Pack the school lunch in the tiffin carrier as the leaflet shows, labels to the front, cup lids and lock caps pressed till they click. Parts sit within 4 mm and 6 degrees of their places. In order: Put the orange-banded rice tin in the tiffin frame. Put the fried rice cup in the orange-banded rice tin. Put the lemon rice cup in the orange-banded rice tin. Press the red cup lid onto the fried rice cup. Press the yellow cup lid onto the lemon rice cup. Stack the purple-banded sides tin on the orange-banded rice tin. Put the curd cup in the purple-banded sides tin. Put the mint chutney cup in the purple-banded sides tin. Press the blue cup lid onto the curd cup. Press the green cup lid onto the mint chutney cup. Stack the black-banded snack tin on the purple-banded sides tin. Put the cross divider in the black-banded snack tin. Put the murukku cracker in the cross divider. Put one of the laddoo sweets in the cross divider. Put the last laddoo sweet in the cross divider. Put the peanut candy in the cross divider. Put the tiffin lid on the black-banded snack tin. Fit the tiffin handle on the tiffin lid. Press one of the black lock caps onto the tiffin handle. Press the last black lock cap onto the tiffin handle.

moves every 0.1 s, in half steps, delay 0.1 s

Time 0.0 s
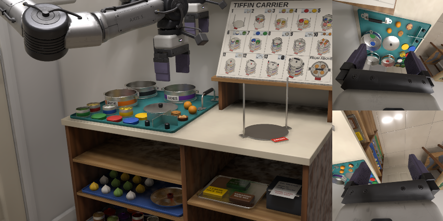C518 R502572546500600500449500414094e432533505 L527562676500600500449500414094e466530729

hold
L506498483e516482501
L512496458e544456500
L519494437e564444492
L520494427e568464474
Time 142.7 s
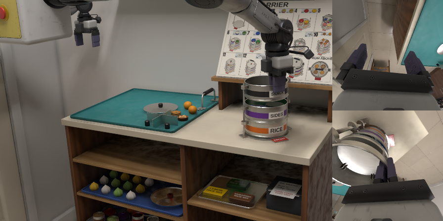C518 R581600587503600501532500405005e525513542 L408580760500600500580500440094e333549730

R500518500
R501510498
hold
hold
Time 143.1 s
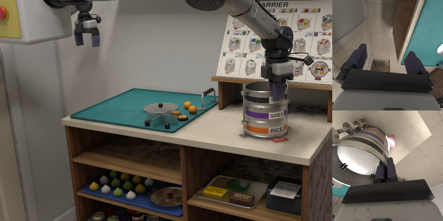C518 R581602587502600501532500405005e525514543 L408580760500600500580500440094e333549730

R500502500501500498515
hold
hold
hold
hold
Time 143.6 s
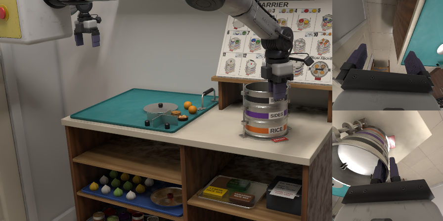C518 R581603587503600501532500405020e525514543 L408580760500600500580500440094e333549730

hold
R500494500
R499470502
R496442505
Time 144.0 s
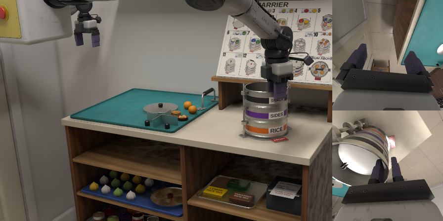C518 R581600587503600501532500405020e525513541 L408580760500600500580500440094e333549730

R483428520499496502500
R466430537499492502500
R448454561499484502500
R433482574497480503500
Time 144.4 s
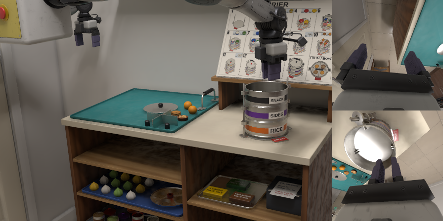C518 R574586595502600501539500408020e523511537 L408580760500600500580500440094e333549730

R421502577497480503500
R414512573499482502500
R409518562501482503500
R407520557501480503500
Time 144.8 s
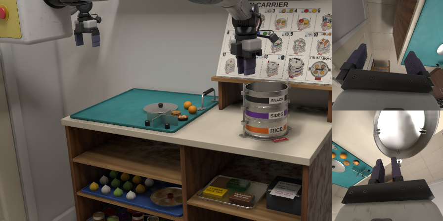C518 R556588611501600500552500414020e525511541 L408580760500600500580500440094e333549730

R406522553499478502500e512498527
R405522550499476502500e513498536
R404524548500476500500e513502538
R403526543500476500500e513506542
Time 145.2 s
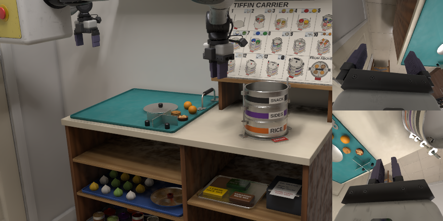C518 R535593622501600500566499425020e527511548 L408580760500600500580500440094e333549730

R401528543501478503500e513508549
R401526543501480503500e514508559
R402526541500480500500
R404528542500478500500
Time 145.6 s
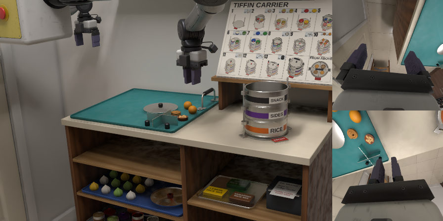C518 R510600632501600500579500438020e530513562 L408580760500600500580500440094e333549730

R406536540500478500500
R414548536500478500500
R434568528499486502500e498540575
R456582517499494502500e492548563
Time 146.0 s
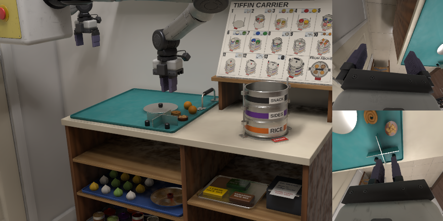C518 R495610639500600500586500449020e531521579 L408580760500600500580500440094e333549730

R478570508e492540537
R493548502e494528517
R503528499e498512506
R503514499
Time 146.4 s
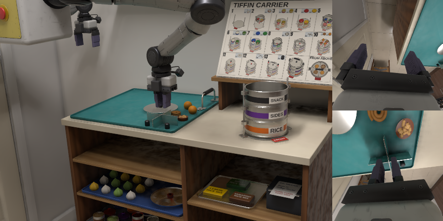C518 R492622640500600499586500449020e529528585 L408580760500600500580500440094e333549730

hold
hold
hold
R506520508
R509542516
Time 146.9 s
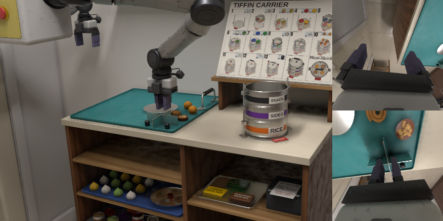C518 R492624640500600499586500449020e529529586 L408580760500600500580500440094e333549730

R506542513
R501532504
R500518500
hold
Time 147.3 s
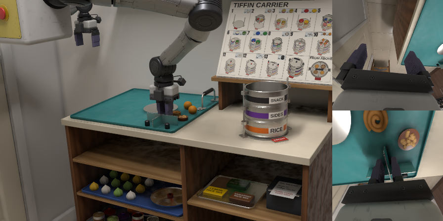C518 R493631642500600499586500449020e528533589 L408580760500600500580500440094e333549730

hold
R500500500500500500480
R501500498
hold
hold
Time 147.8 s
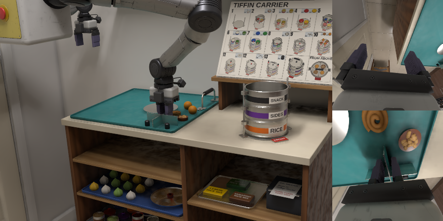C518 R493631642500600500586500449019e528533589 L408580760500600500580500440094e333549730

hold
hold
hold
hold
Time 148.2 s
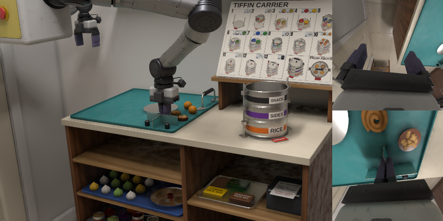C518 R493631642500600500586500449002e528533589 L408580760500600500580500440094e333549730

R502470501
R507438498
R522416491500504500500e515446461
R539412484500508500500e515442444
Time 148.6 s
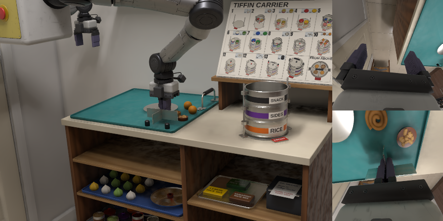C518 R495620641500600500586500448002e530526584 L408580760500600500580500440094e333549730

R559420475500514500500e510446432
R574430468500518500500e505452423
R582436464500520500500e500458420
R584440465500520500500
